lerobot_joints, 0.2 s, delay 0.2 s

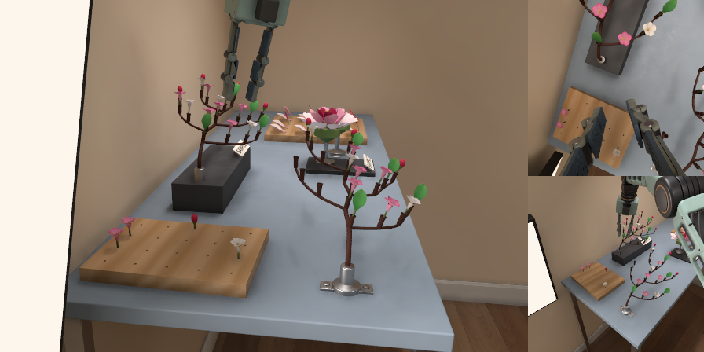R joints 21 46 -16 50 15 73 21, 649 -309 269, 21 -6 -98, -80 -58 -14, 35. Torso joints 403. Base. Camera 472 582 401, 14 -94 -31, -99 -15 1
{"j1.pos": 20.5, "j2.pos": 46.4, "j3.pos": -16.0, "j4.pos": 50.2, "j5.pos": 15.4, "j6.pos": 72.8, "j7.pos": 21.4, "grip.pos": 25, "t1.pos": 403.2, "forward.pos": 0.0, "left.pos": 0.0, "turn_left.pos": 0.0}

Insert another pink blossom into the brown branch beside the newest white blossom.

{"j1.pos": 15.9, "j2.pos": 48.0, "j3.pos": -12.5, "j4.pos": 53.3, "j5.pos": 13.5, "j6.pos": 61.7, "j7.pos": 11.6, "grip.pos": 25, "t1.pos": 403.1, "forward.pos": 0.0, "left.pos": -0.2, "turn_left.pos": 0.0}
